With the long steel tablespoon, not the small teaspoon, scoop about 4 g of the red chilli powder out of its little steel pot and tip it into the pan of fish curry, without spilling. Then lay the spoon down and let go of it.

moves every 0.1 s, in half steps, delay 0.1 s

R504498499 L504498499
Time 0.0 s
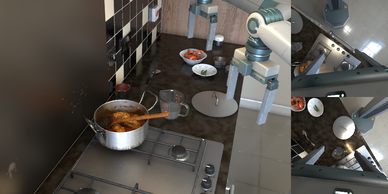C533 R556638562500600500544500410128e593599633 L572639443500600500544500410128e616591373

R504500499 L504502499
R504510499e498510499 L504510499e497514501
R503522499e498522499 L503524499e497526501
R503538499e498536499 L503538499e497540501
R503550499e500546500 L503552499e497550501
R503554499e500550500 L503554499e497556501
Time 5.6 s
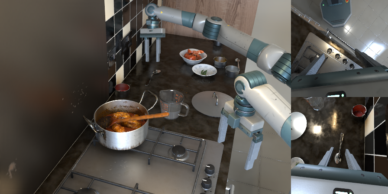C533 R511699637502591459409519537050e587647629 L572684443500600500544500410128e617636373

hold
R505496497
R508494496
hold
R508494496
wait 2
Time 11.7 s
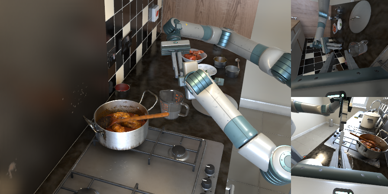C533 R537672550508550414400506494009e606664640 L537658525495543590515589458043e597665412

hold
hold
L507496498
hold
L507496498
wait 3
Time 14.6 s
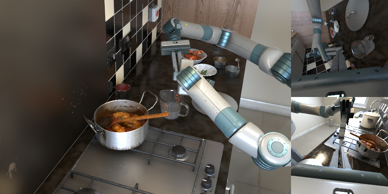C533 R537672550508550414400506494009e606664640 L537664540502544590494589456001e595665427

hold
hold
hold
R502496501500500500504
R501490509
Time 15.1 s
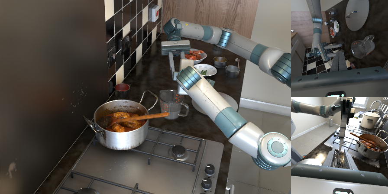C533 R537672550508550414400505494036e606664640 L536664540502544590494589456001e595665427

R502484521500500500511 L505496497
R498474539500502500500 L506496495
R494470555500504500507 L504494493
R487472557503512499500 L503490482
R478484552503522499504e510514503 L503482470
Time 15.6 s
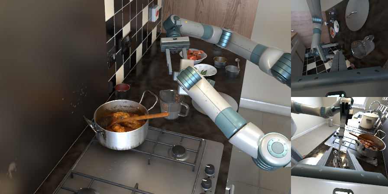C533 R536669556507550413400506495058e607665641 L537664539502544590494589456001e595665426

R468500536505532497500e517522505 L504476453501496496500
R459514525505540497504e525526508 L504470440501492490500
R455522517505544497500e525530506 L508466433498482474500
R451526516505548497504e527528506 L511464430496472459500
R451526516503548499500e529524507 L515464429493462441500
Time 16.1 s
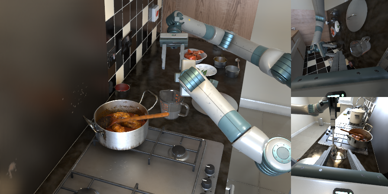C533 R528670564489552416402507517066e611669642 L537659530501544590501590456001e596664419

R453528517504548499504e527520506 L519466426492454431500
R453528517504548499500 L519466424490450424500
R453526517505550497504 L519466424491448420500
R454526519505550497500 L519466424491446420500
R454526519505550497504 L521466425491444420500
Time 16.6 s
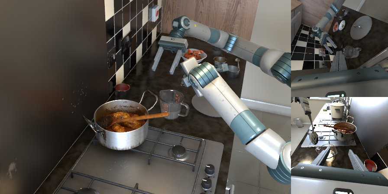C533 R518676567462555426414508550078e617673643 L539653515495551586555573460001e599654404

R454528519504548499500 L522466423493442422500
R456526520503548499504 L522466423494440423500
R456526520503548499500e501492503 L522466423496438424500
R457526522505548497504e492490500 L521466425496436425500
R457526522505548497500e484488497 L521466425495436427500
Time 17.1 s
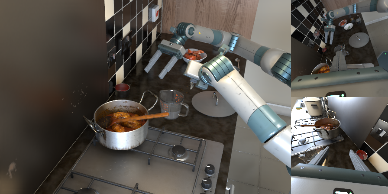C533 R509682571442558443434508575086e620672644 L543647501492558581594533486001e605642391

R457526522505548497504 L519464424495434427500
R457528522505550497500 L520464422497434428500
R460528521504550499503 L522466423497434428500
R460526521504550499500 L522466423498432430500
R462526522504548499504 L522466423498430432500
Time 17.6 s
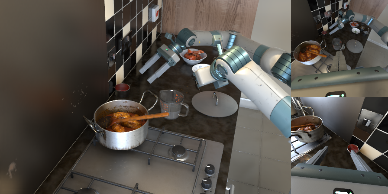C533 R498689576427561470467506594097e615669643 L547639484488567573590477536001e613628381

R461524524505548497500 L522466423499426435500e551428470
R461526524505548497504 L521466425500426437500
R463526524505550497500 L520464422500424439500
R463526524505550497504 L520464422500424439500
R466524523505548497500 L520466427499426441500
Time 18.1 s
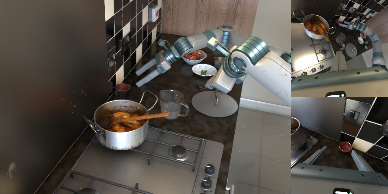C533 R489695581423563499501503600105e604661639 L550633468485573566541444572001e624613374

R469522520504544499500 L521468431500432446500
R478518516504534499500 L517474445501446456500
R486512512503524499500 L515482459499460468500
R494506506503514499500 L509488478500478481500
hold
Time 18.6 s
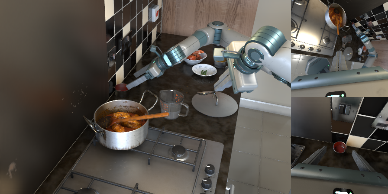C533 R483700585427564522529500596109e591654632 L553627455484579559485439578001e632603372

L505496497
hold
R503496499
hold
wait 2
R502496501
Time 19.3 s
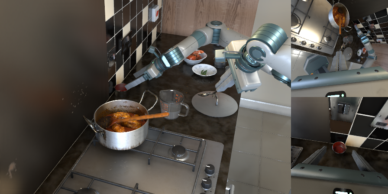C533 R482701585428564525532499595109e589653631 L554627454485580558479440577001e633602373

hold
R502496501
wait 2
R495504503
R486514504500500500496
R472530508
R460544513500500500495
R452552514
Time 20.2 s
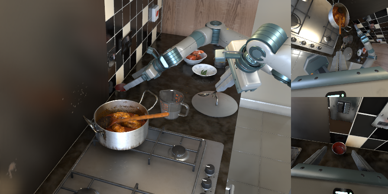C533 R480703586428565525532499595105e588653631 L554627454485580558479440577001e633602373

R450554514
R456546514
R465536510
R477522507
R486512504499500502500
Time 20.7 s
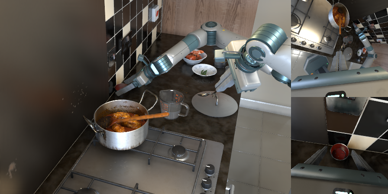C533 R470714589428565525532499595103e583653627 L554627454485580558479440577001e633602373

hold
hold
hold
hold
R502496501500500500460
R502496501500500500460
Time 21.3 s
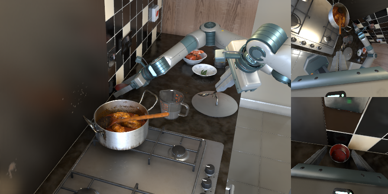C533 R468716590427564525532500595103e582653626 L554627454485580558479440577001e633602373

R503496499500500500460
R503496499500500500490
R505492497500500500490
R507484498500500500490
R512468495
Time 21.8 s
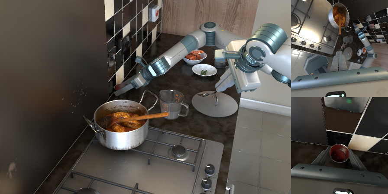C533 R468716590428565525532500595076e582653626 L554627454485580558479440577001e633602373

R517450493
R524438482504496499500
R534432471508488496500
R543432455513480493500
R554436441518472491500
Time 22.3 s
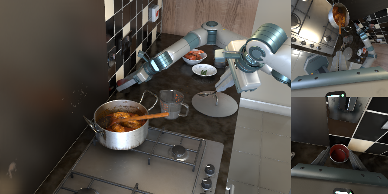C533 R471707588427565524530498596076e584652627 L554627454485580558479440577001e633602373

R559440430522464490500
R563442423524460489500
R565444419527460487500
R567446418527458487500e491474489
R568446416527458487500e487472488
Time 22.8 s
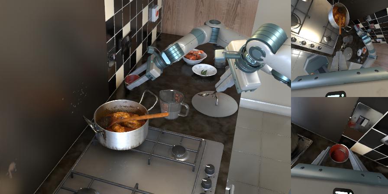C533 R483695574427567516505482598076e586651629 L554627454485580558479440577001e633602373

R570446417525458487500
R570446417526458485500 L503498503
R571448419528458485500 L501498511
R571448419528458485500 L499498518
R571448419528458485500 L496498528
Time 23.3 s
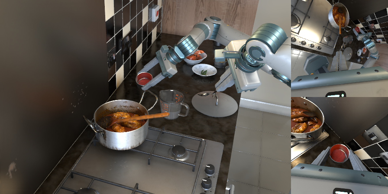C533 R496684557430571508474465590076e584645626 L554627455485580558479440577001e632602373

R571448419525458487500e473450466 L494498534
R573448420525458487500e473440460 L493498537
R575448421525458487500 L492498539
R575448421528458485500 L492498539
R575450421528458485500 L494498540
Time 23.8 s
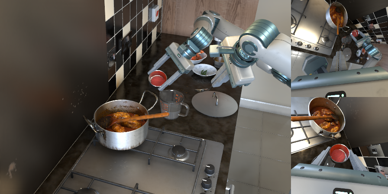C533 R511674541436577502446453570076e579635620 L552627462485580558479440577001e629601378

R575450421528458485500 L494498540
R576450423525458487500 L492496539
R577450426525458487500e479428439 L492496539
R572452430523462488500e483430440 L492498539
R563460440520468489500e485438445 L495498538
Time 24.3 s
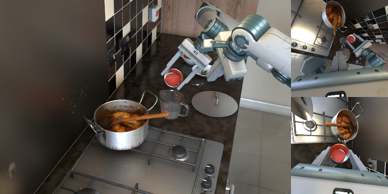C533 R526664525443582499424449540076e573622609 L549627470485580558479440577001e626600384

R548470454516476490500 L496498532
R532480472510484495500 L497498524
R517488484 L499498516
R508494494503496499500
R505496497
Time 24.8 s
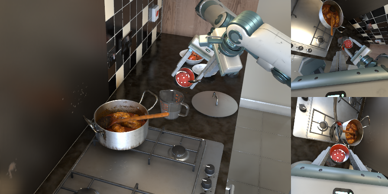C533 R535658516448586499416450522076e571612601 L548627476485580558479440577001e623599389

hold
hold
hold
R502496501501500503500 L500496506496498501500
R500496500505500504500 L497496518489496501500
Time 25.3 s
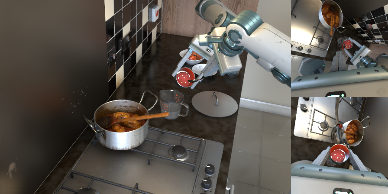C533 R535658516449586499416450521076e571612601 L548627477485580558479440577001e623599389

R499498502509500505500 L494498532480496498500
R501498503511500504500 L493504544470498495500
R502498501513500504500 L492508548469498492500
R502498501513500504500 L492512548473498494500
R503498499511500504500 L492514539482500497500
